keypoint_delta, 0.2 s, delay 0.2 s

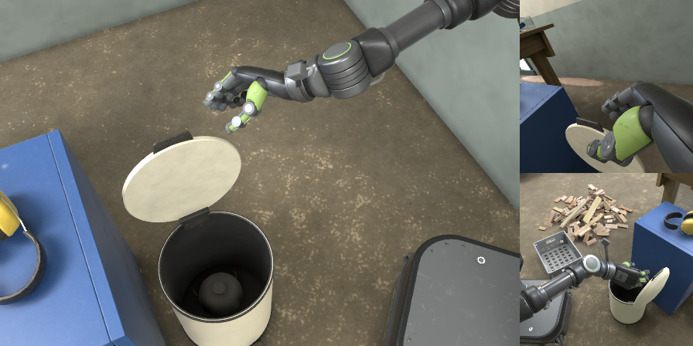R -63 655 507, -66 58 -47, -54 7 84, 47, tips 16 18 113, 25 82 114, 6 82 114, -11 82 111, -28 81 98. Camera 1341, 0 86 51, 100 0 0

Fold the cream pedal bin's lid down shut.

R463501514483528544509520548t500500500i500500500m500500500r500500500l500502499
